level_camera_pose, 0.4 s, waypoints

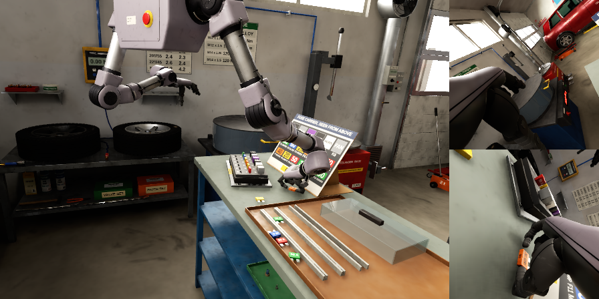R 316 506 1118, 22 90 38, -74 -10 67, 22, tips 15 21 108, 23 72 110, 5 44 74, -11 40 66, -27 38 60. L -174 198 1526, 24 88 41, -64 46 -61, 96, tips 15 12 123, 26 -105 124, 5 -106 125, -16 -106 122, -40 -102 103. Base. Camera 508, 2 29 96, 100 -5 0
R579627530522590538426490567022t500500500i500500500m500500500r500500500l500500500 L456549632524588541436546439096t500500500i500500500m500500500r500500500l500500500 B500500500

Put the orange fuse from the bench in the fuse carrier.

R579627529522590538426490567015t501504501i500495500r500500499l500500499
